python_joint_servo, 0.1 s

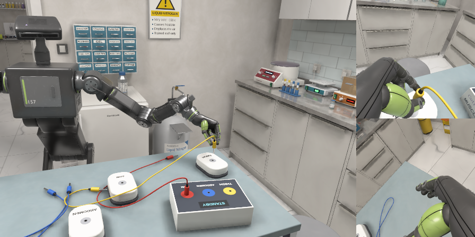R joints 104 55 -63 123 -104 90 -42, 468 -153 366, 43 69 -58, 66 -68 -32, 96, tips 15 -12 123, 21 106 124, 4 106 125, -13 107 122, -28 104 102. L joints -7 51 48 92 25 -68 79, 383 743 131, 71 9 -70, 11 -99 -1, 3, tips 14 -34 124, 15 -60 126, 7 -45 64, -10 -42 57, -22 -41 52. Torso joints 409. Base. Camera 1372 429 608, -93 15 -35, 15 99 3
right.servo_j([1.808, 0.963, -1.099, 2.142, -1.810, 1.578, -0.736])
right.gripper.move(0.096)
right.move_thumb(0.015, -0.012, 0.123)
right.move_index(0.021, 0.106, 0.124)
right.move_middle(0.004, 0.106, 0.125)
right.move_ring(-0.013, 0.107, 0.122)
right.move_little(-0.028, 0.104, 0.102)
left.servo_j([-0.114, 0.884, 0.838, 1.605, 0.431, -1.180, 1.386])
left.gripper.move(0.003)
left.move_thumb(0.014, -0.034, 0.124)
left.move_index(0.015, -0.060, 0.126)
left.move_middle(0.007, -0.045, 0.064)
left.move_ring(-0.010, -0.042, 0.057)
left.move_little(-0.022, -0.041, 0.052)
torso.move(0.409)
base.move(0.000, 0.000, 0.000)

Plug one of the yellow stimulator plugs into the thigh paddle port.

left.servo_j([-0.118, 0.857, 0.841, 1.596, 0.415, -1.158, 1.391])
left.gripper.move(0.000)
left.move_thumb(0.016, -0.042, 0.122)
left.move_index(0.016, -0.052, 0.124)
left.move_ring(-0.010, -0.043, 0.057)
left.move_little(-0.021, -0.041, 0.052)
